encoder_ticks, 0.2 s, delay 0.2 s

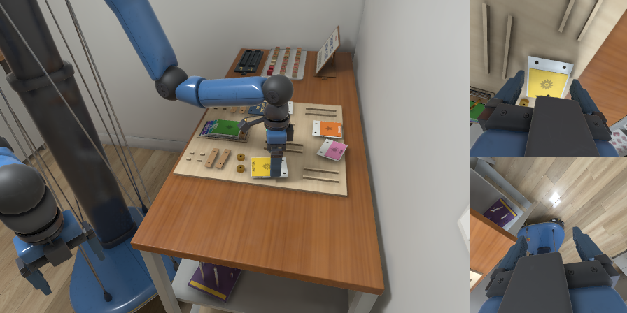R joints -7 9 105 0 -114 7, 474 -166 90, 0 0 -100, 0 -100 0, 94. L joints 23 15 89 0 -104 24, 488 390 46, 0 0 -100, 73 -68 0, 94. Torso joints 730. Base. Camera 940 -117 626, -60 48 -64, 66 75 -5
1966,2147,3240,2048,757,2130,94,2311,2213,3059,2049,870,2317,94,730,0,0,2048

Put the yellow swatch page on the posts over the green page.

1966,2147,3240,2048,757,2130,94,2312,2212,3042,2049,888,2316,94,730,0,0,2048
